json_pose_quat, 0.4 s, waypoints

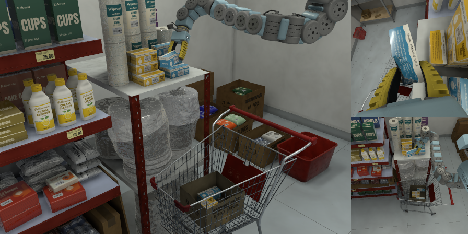R 705 284 1404, -16 59 -80, 99 15 -8, 47. Base. Camera -359 1509 1840, 60 -68 -42, -76 -65 -3
{"arm": {"position": [0.705, 0.284, 1.404], "rotation": [0.267, -0.628, -0.709, -0.177], "gripper": 0.047}, "base": [0.000, 0.000, 0.000]}

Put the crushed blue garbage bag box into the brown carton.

{"arm": {"position": [0.639, 0.402, 1.347], "rotation": [0.311, -0.580, -0.737, -0.152], "gripper": 0.037}}
